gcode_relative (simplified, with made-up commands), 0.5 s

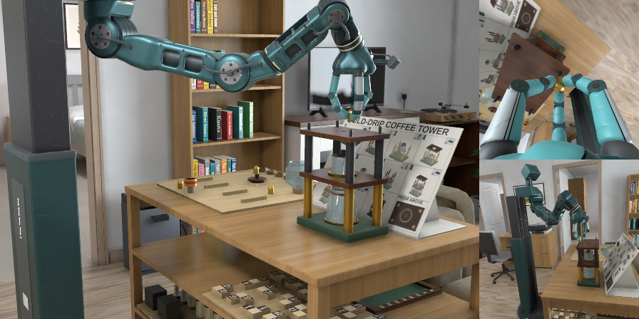R 490 -439 1133, 0 1 -100, -100 -5 0, 14, tips 0 -15 151, 13 8 151, -13 8 151. Base. Camera -503 -1444 1273, 55 82 -18, 83 -56 -1

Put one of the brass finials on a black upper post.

G91 G1 X-1.0 Y-0.3 Z-12.7 A0.6 B-0.4 C0.0 S0.0
